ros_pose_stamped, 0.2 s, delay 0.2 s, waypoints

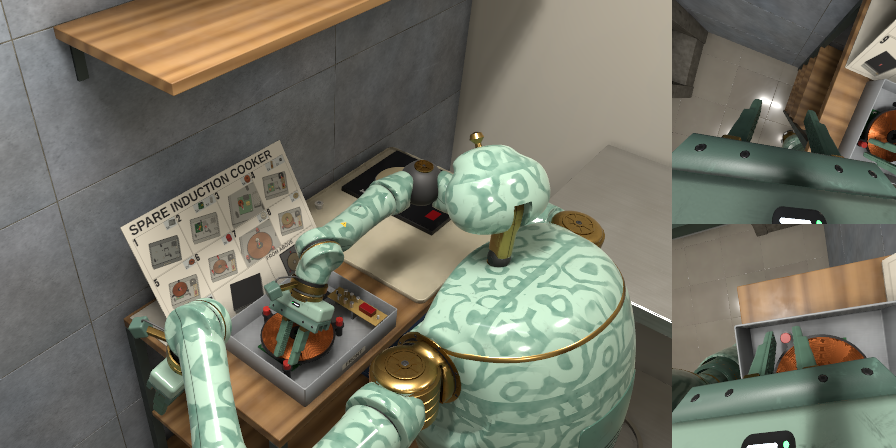R 394 221 69, -7 48 -87, 99 12 -1, 24. L 399 456 158, 37 7 -93, 19 -98 1, 59. Base. Camera -297 812 1079, 55 -57 -61, -71 -70 1
right_pose: {position: {x: 0.3937, y: 0.2207, z: 0.0695}, orientation: {x: -0.641, y: -0.725, z: -0.162, w: 0.192}}
right_gripper: {position: 0.0238}
left_pose: {position: {x: 0.3990, y: 0.4558, z: 0.1583}, orientation: {x: -0.977, y: -0.095, z: -0.189, w: 0.016}}
left_gripper: {position: 0.0588}
base: {forward: 0.0000, left: 0.0000, turn_left: 0.000}

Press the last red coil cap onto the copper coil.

right_pose: {position: {x: 0.3944, y: 0.2224, z: 0.0736}, orientation: {x: -0.641, y: -0.725, z: -0.166, w: 0.192}}
right_gripper: {position: 0.0000}
left_pose: {position: {x: 0.3982, y: 0.4561, z: 0.1589}, orientation: {x: -0.977, y: -0.095, z: -0.189, w: 0.016}}
base: {forward: 0.0001, left: -0.0001, turn_left: 0.000}
